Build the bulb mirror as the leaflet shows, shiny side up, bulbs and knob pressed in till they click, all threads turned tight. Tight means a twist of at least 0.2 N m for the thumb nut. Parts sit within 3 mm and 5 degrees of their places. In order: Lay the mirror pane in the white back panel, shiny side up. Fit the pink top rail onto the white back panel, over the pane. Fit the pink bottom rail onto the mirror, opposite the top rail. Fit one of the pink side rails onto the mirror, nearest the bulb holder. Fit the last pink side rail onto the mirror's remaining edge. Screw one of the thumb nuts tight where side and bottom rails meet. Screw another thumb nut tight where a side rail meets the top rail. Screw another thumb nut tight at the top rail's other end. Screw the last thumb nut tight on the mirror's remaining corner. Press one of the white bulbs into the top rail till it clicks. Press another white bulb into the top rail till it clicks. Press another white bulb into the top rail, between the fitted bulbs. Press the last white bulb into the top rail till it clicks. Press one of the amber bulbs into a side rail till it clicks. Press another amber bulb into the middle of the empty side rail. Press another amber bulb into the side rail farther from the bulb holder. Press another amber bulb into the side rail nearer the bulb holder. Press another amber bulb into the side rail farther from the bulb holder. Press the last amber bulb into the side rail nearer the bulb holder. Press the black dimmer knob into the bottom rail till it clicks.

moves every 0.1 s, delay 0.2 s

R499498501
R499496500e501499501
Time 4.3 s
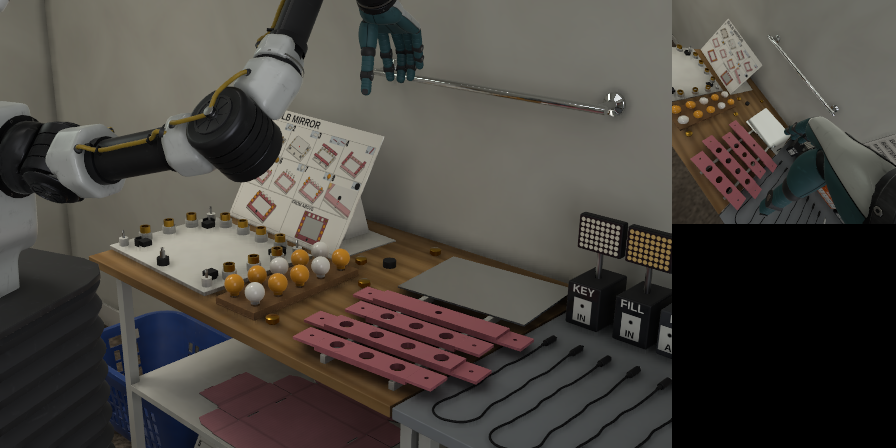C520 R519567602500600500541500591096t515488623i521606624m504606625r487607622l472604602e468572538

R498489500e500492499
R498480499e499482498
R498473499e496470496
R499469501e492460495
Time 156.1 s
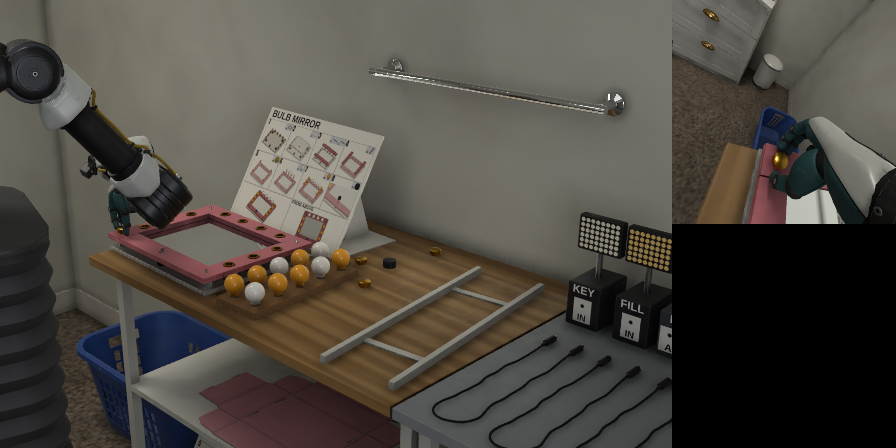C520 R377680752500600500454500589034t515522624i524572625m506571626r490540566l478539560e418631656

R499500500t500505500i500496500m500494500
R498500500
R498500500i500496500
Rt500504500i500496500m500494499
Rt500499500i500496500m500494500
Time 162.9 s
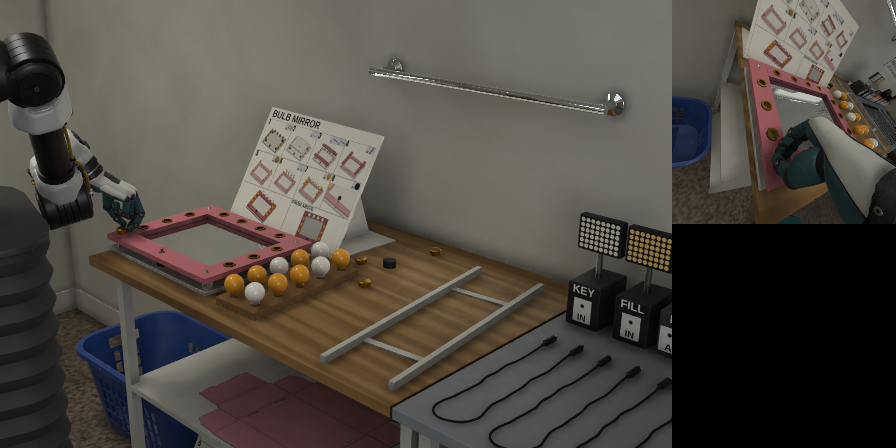C520 R377680753501600500599499513008t524541620i524564625m506566625r490540561l479540555e369638671

R501499499500446501500t499499500
R500499499500445501500t502504500m500499500
R499499499500445501500t502505500
R498499499500445501500i500499499
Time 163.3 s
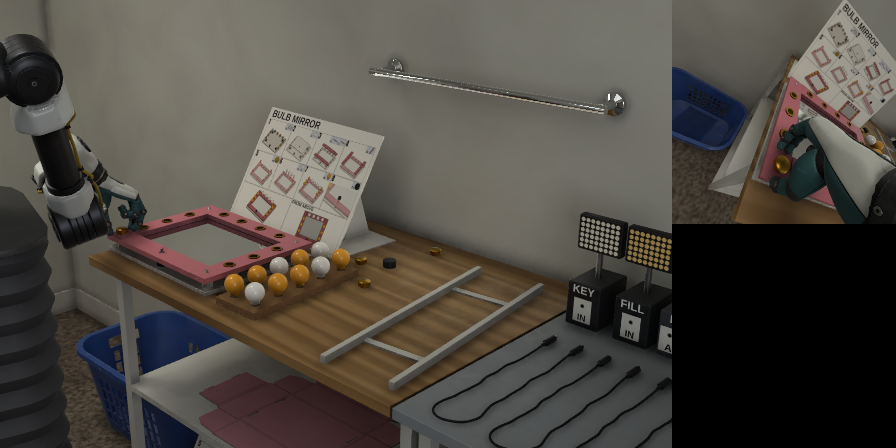C520 R377681752501600499575500566040t513517625i524572626m506572625r490540566l478539559e381644659

R498499499500445501500
R498499499500446501500
R499499499500447501500
R499498499500456501500
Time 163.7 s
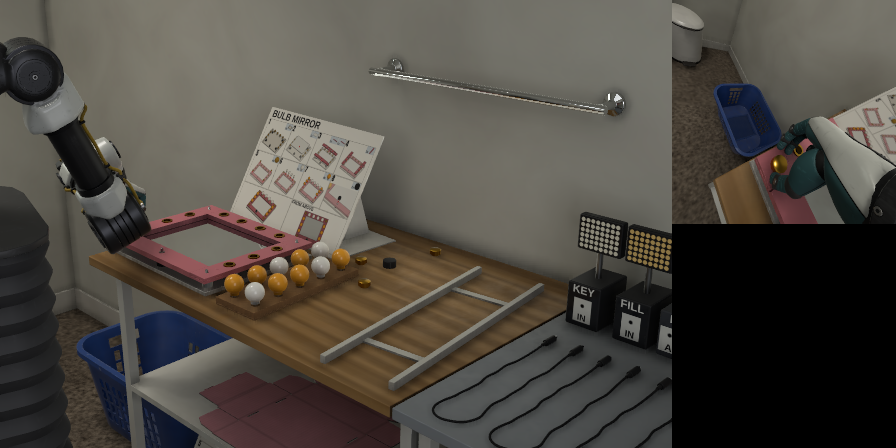C520 R377681752501600499510501600035t515522625i524571625m506572625r490540566l478539559e402641653

R499498499501476501500
hold
R498499499500499501500
R499498500
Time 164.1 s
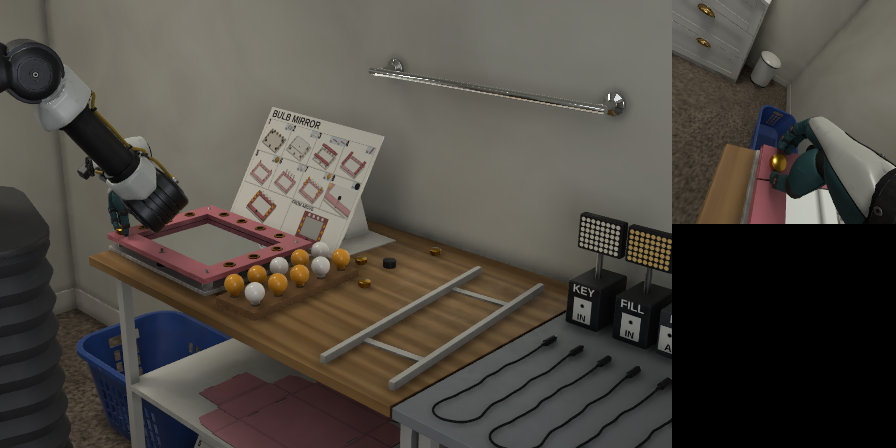C520 R377681752501600500455501589034t515522625i524571625m506572625r490540566l478539559e417632656

Rt501500500
hold
hold
hold
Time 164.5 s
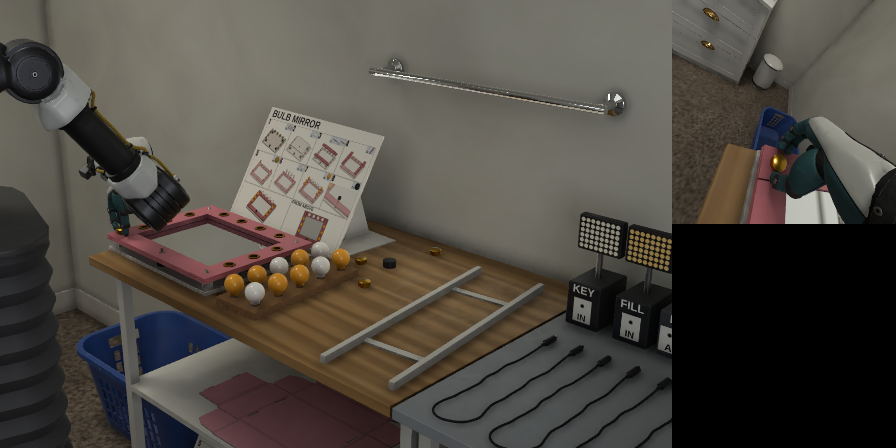C520 R377681752500600500454500589034t515522625i524571625m506572625r490540566l478539559e417632656

R499497499
hold
hold
hold
R498499497t500505500i500497501m500495500
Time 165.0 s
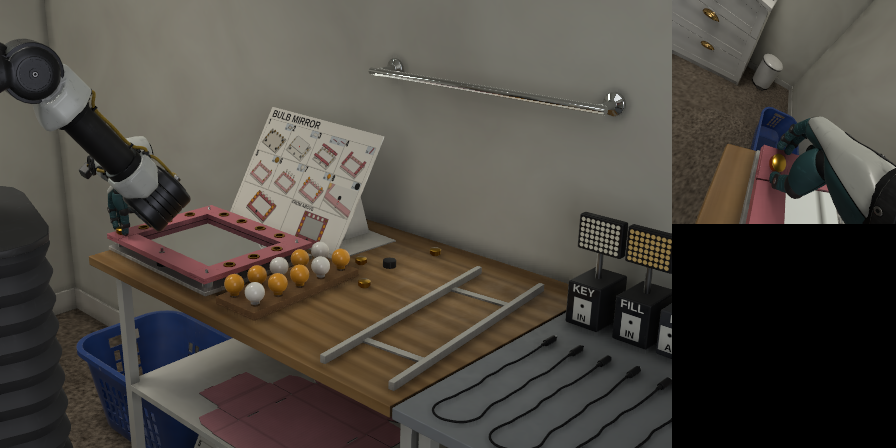C520 R377680752500600500454500589034t515522625i524571625m506572625r490540566l478539559e417632656

R498499496
R498499496t500505500i500496500m500495500
Rt500505500i500494500m500495500
Rt500500499i500494500m500495500
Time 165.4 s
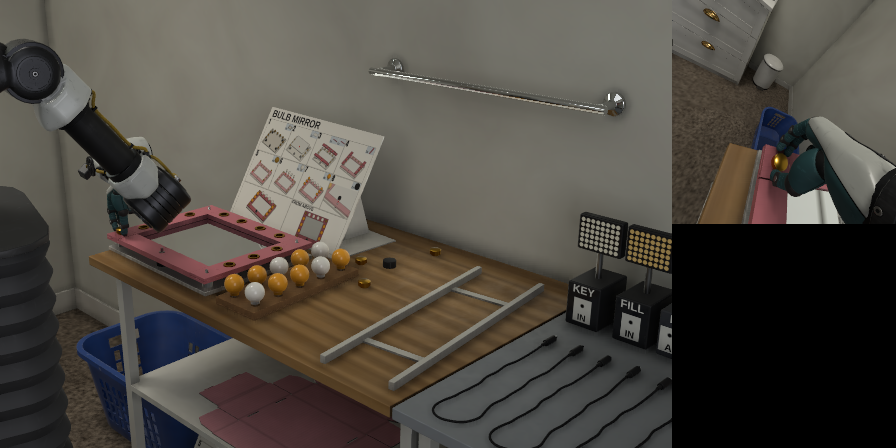C520 R377681751500600500454500589026t515526625i524568626m506567625r490540566l478539559e418632655

Ri500495500m500495500
R499499500500501500500t500499500i500494500m500500499
Rt501508499i500497499m500497499
R500498499500503500500t502520495i499493497m500492496r500500497l501501498
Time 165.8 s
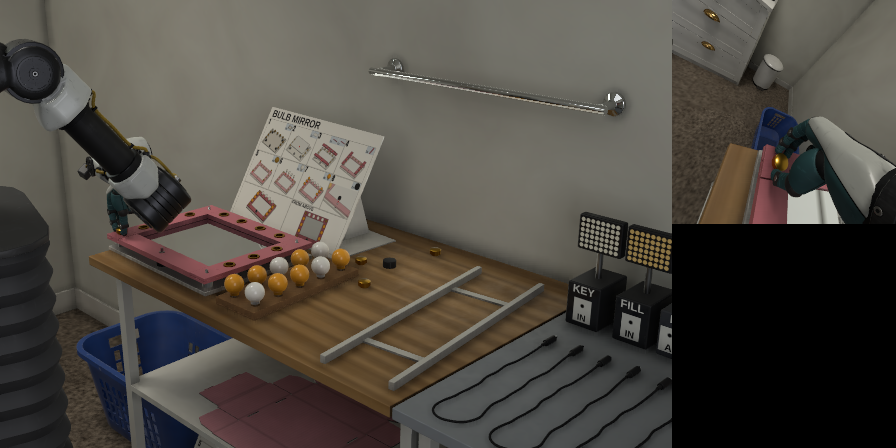C520 R377681751500600500454500589023t515526624i524563626m506564626r490540566l478539559e418632655

R500498499500506500500t503528490i498490495m499488495
R499498499500514500500t502522493i498491497m499490496r500500497l501501497
R499497500500521500500t502522493i498490497m499489496r500500497
R499497500500517500500t503524492i498489497m500487495r500500497l500500498
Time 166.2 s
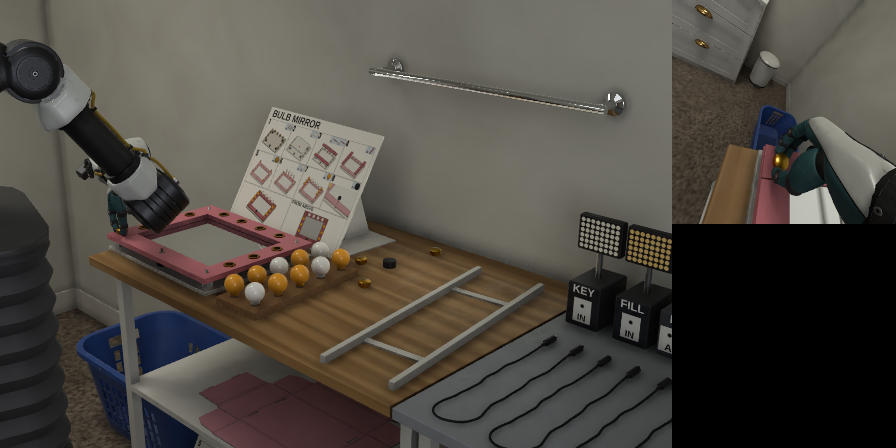C520 R377681751500600500460500591018t515529624i524561625m506564625r490540564l479540557e417633655

Rt504527490i498488496m500485494r500500497l500500498
Rt506529488i497488495r500500497l500500498
Rm499484493l500501498
Rt506529489r500501497l500501498
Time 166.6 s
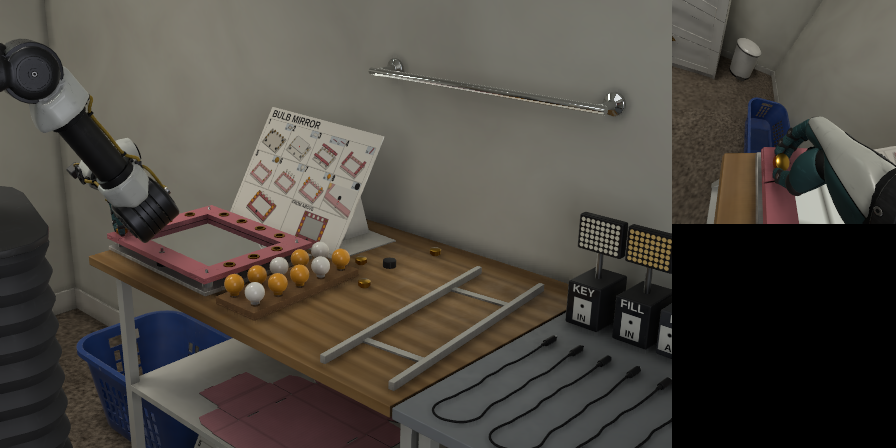C520 R377681751500600500477500597018t513529624i524560625m507564625r490540559l479540554e413636653

hold
Rl500501498
Rt507529489r499501499
hold
R500497500500509499500
R500497500500526499500r500501499
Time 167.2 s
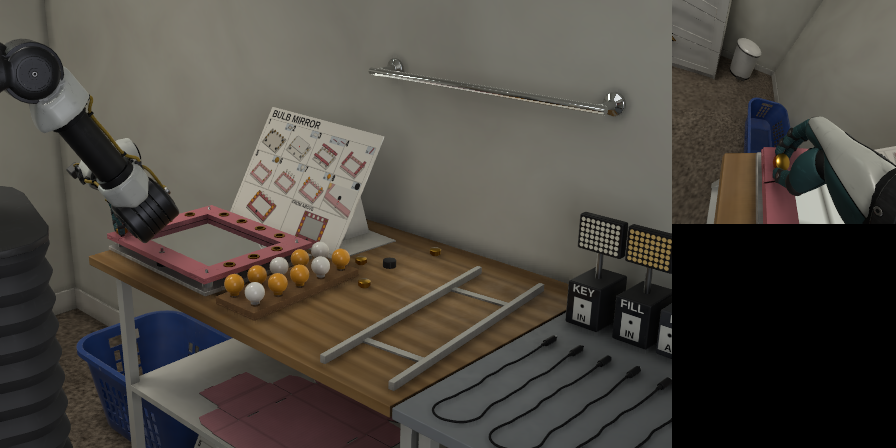C520 R376681751500600500477500597018t513529624i523560625m506564625r490541557l478542551e412636653

R500497500500531499500
R500497500500520500500
Rt511529489i498489496r500501499
R502497499
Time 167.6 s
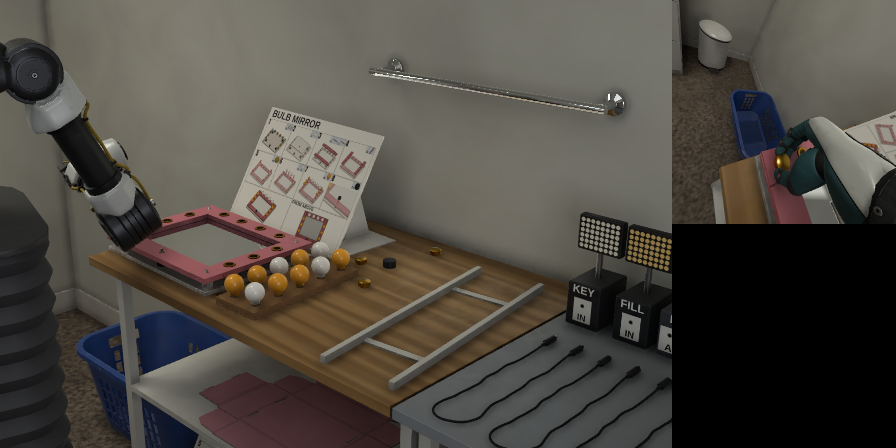C520 R376681751500600500506500600017t510530624i523559624m506564625r490542556l478542551e403641652

hold
hold
Rt512530488
hold
hold
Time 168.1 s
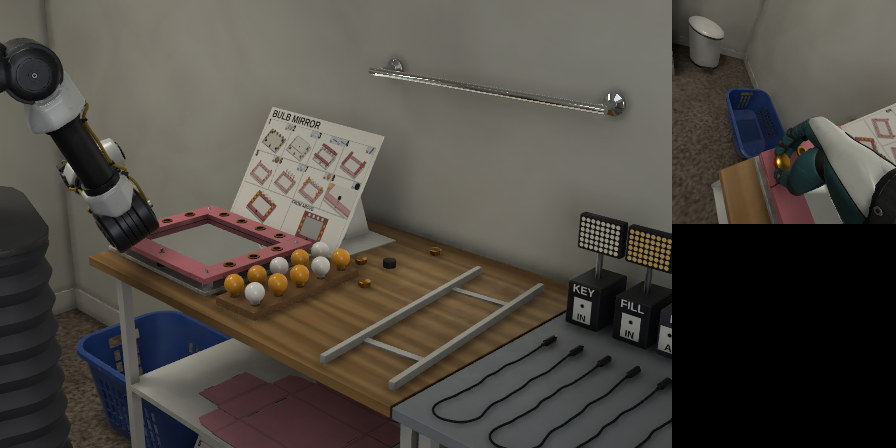C520 R376681751499600500507500600017t511530624i524559624m506564625r490543556l478542551e403641652

R501497500500518499500
R501497500500533499500t513530488
R501497499500528499500
R502497499500513499500
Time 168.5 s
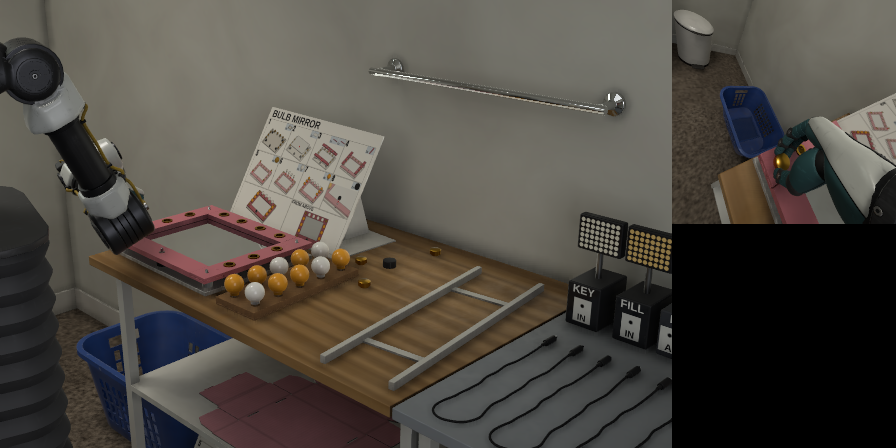C520 R376681751499600500528500596016t516531624i524558624m506564625r490543556l478542551e397643652

Rt493519492i498490496m499483493
Rt491509496i498489496
Ri498488496m499485494
Rt491509496m499485493
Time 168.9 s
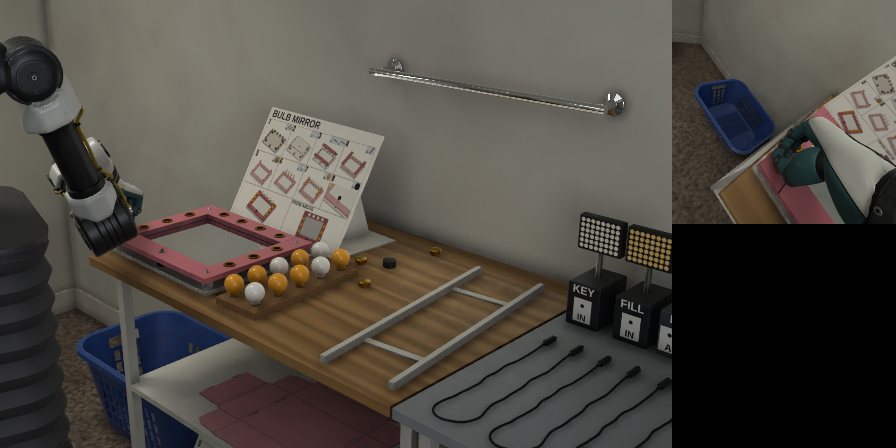C520 R376681753499600500538500592000t527550618i523557624m506561625r490543556l478542551e393644653

Rt492510496i498487496m499485493
Rt492511495m499484492
Ri498487495
Rt493508497i498490496m500487494r500500501
Rt492494502i500501499m501497497r500499504l501499503
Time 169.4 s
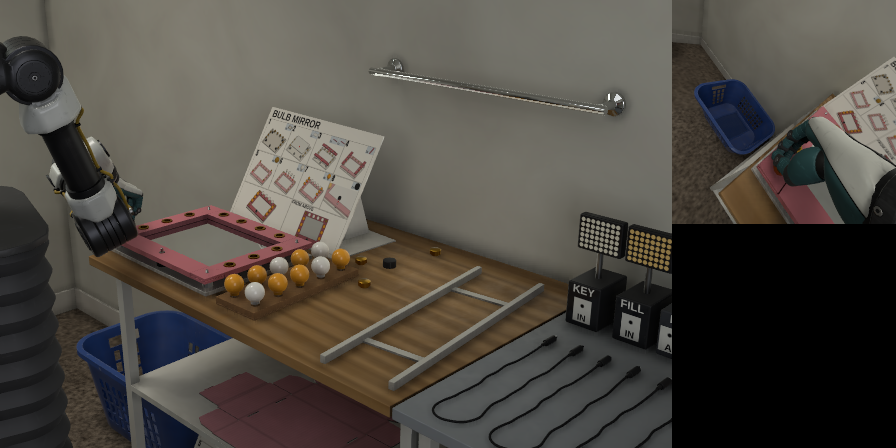C520 R376680752499600501538500592000t527549619i523556625m505560626r490543556l478542551e393644653

Rt490478505i501513500m501509499r500498509l501497505
Rt489472506i501515501m501513500r500499506l500498504
Rt487467506i501514501m501513500r500499503
Rt485469504m500507501r500500502l500500502
Rt488482500m500502500
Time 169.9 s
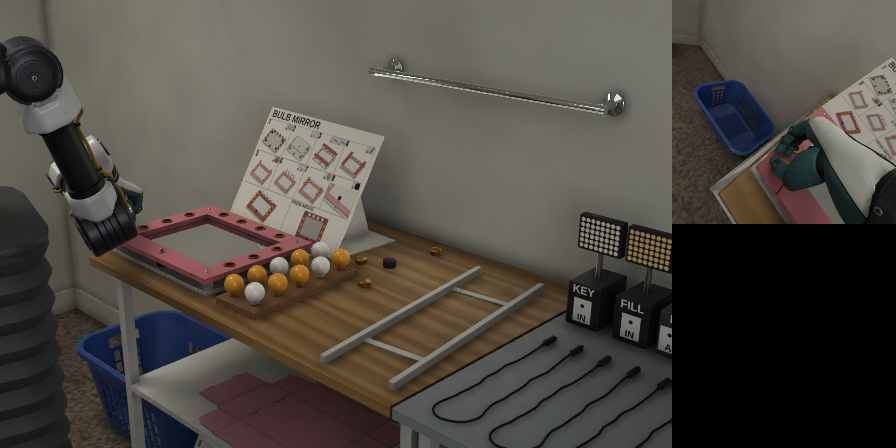C520 R376680751500600500539500592028t521527624i524570625m506572625r490541563l478539556e394644653

Rt498499500r500500502
Rt502507500m500499500r500500502l500500502
hold
Rt502505500
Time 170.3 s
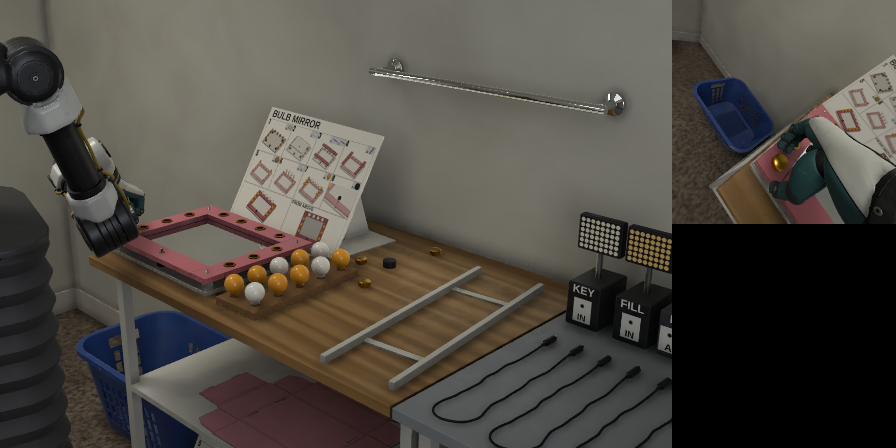C520 R377681751500600500538500592043t513515624i524573626m506574625r490541565l478539558e394644653

Rl501500501
Rt501501500
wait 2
R500493499
R503486499500501500500
R517478499500504500500
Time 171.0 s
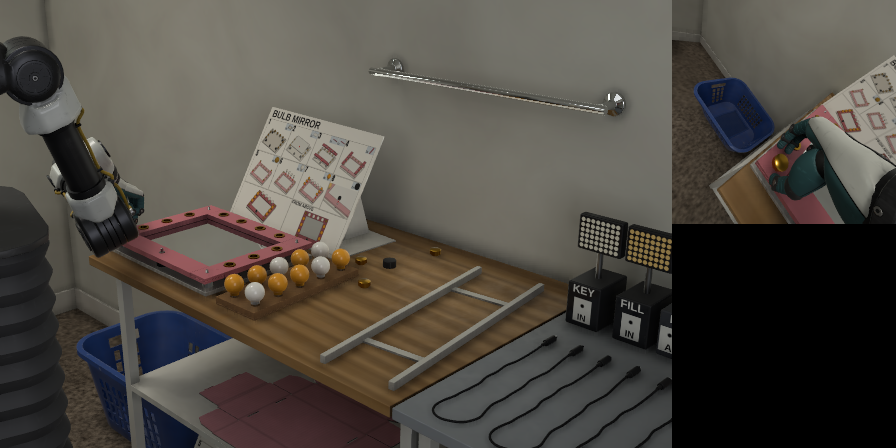C520 R377681751500600500538500592038t515520624i524573626m506573625r490541566l479539559e394644653

R533476499500508500500
R551483500500512500500
R562492500500515500500
R568497499500517499500
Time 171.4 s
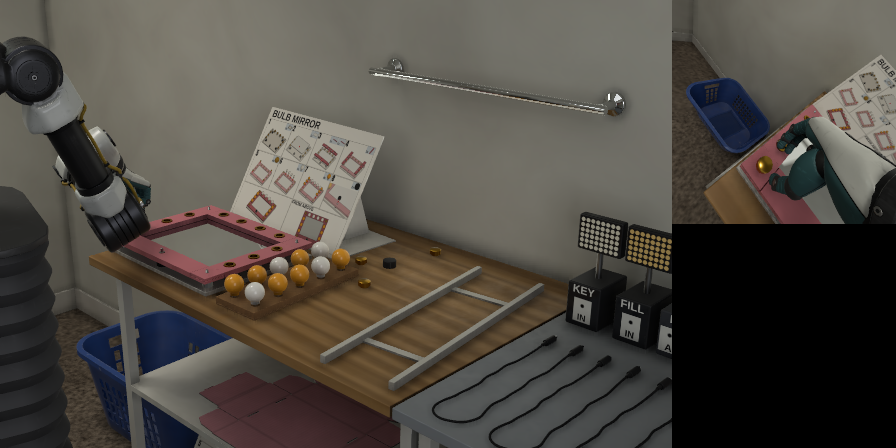C520 R383674751500600500543500590038t515520624i524573626m506573625r490541566l479539559e401641655

R567498499500516499500
R559498499500514500500
R549497499500512500500
R535497499500509500500
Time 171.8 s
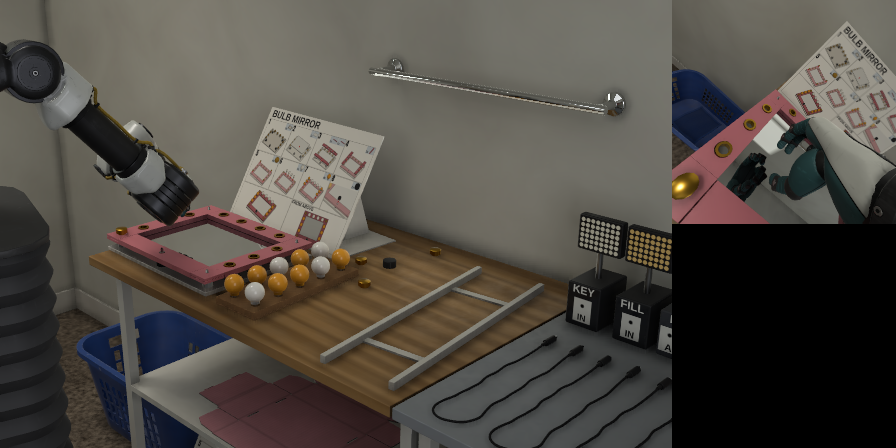C520 R410672752500600500562500579038t515520624i524573626m506573625r490541566l479539559e424627656

R521498500500506499500
R510499500
hold
R499498499
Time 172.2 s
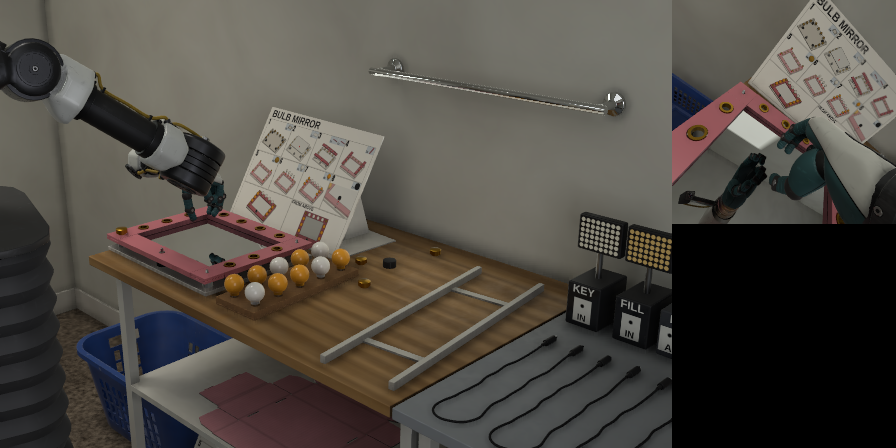C520 R425672752500600500572500570038t515520624i524573626m506573625r490541566l479539559e435615657

hold
hold
B500499497
B501495487
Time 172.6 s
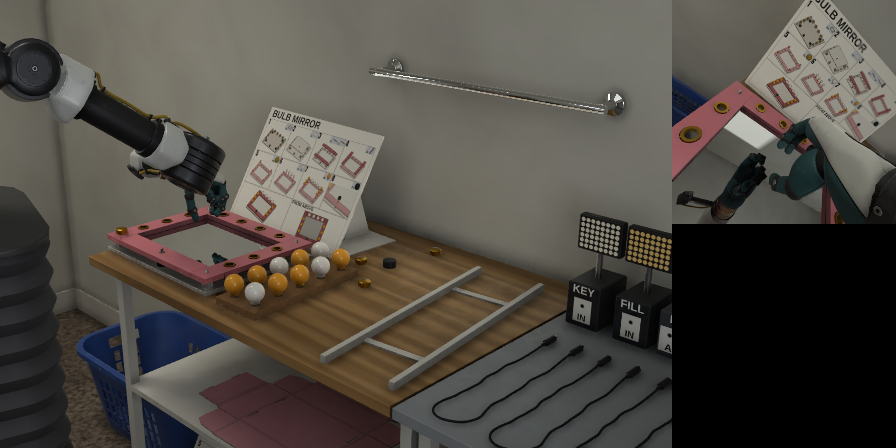C520 R426672752500600500572500569038t515520624i524573626m506573625r490541566l479539559e435615657

B502489472
B502483457
B502478445
B503475436
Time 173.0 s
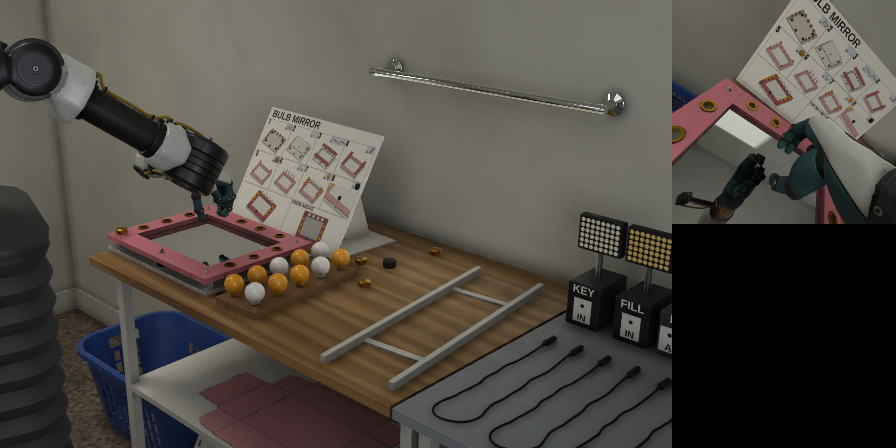C520 R436672748501600500576499565038t515520624i524573626m506573625r490541566l479539559e442615652

B503472428
B503470424
B502470424
B502472428
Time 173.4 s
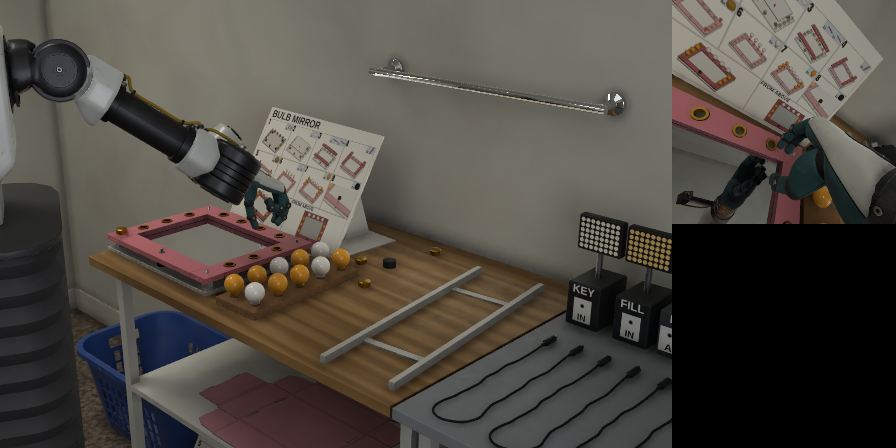C520 R467672735500600500585500552038t515520624i524573626m506573625r490541566l479539559e454615641

B502474433
B503478442
B502483454
B502487468
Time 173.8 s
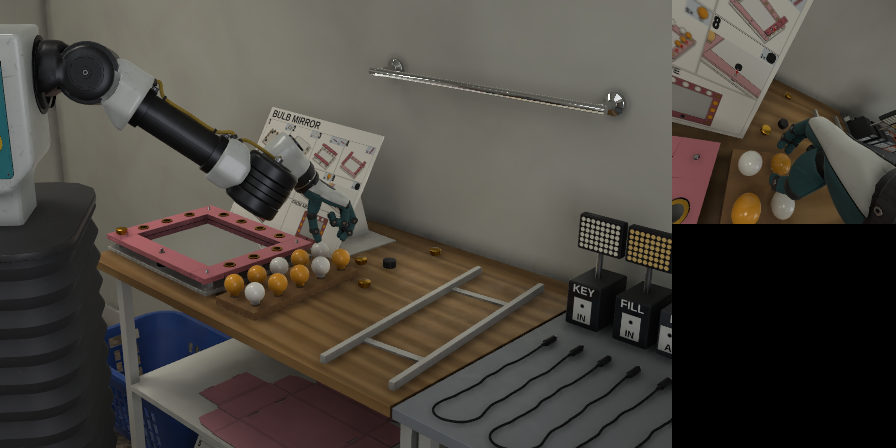C520 R502672711500600500594500533038t515520624i524573626m506573625r490541566l479539559e470615621

B501493483
hold
hold
hold
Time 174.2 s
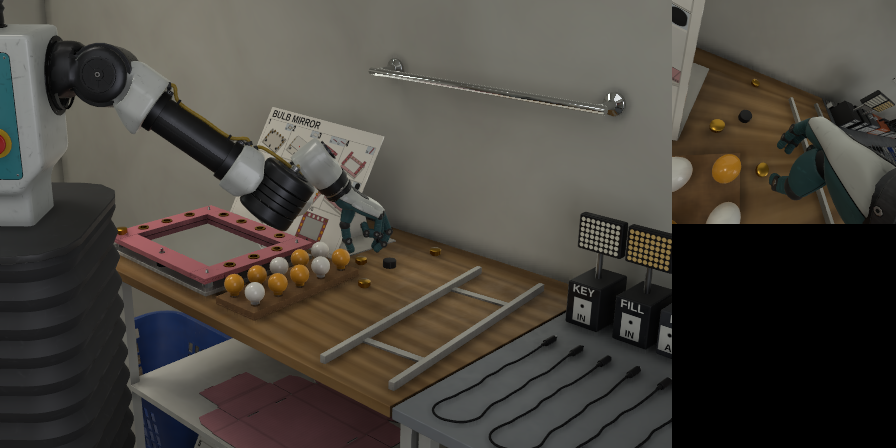C520 R516672696500600500597500523038t515520624i524573626m506573625r490541566l479539559e476615611

hold
hold
R500507499
R499513498
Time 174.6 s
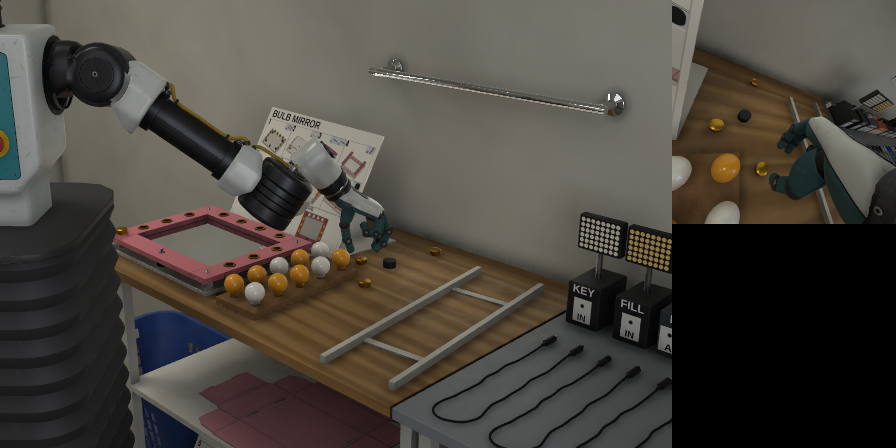C520 R516672696500600500597500523038t515520624i524573626m506573625r490541566l479539559e476615611

R498511498501501500500
hold
R499499500500500500500
R499498500
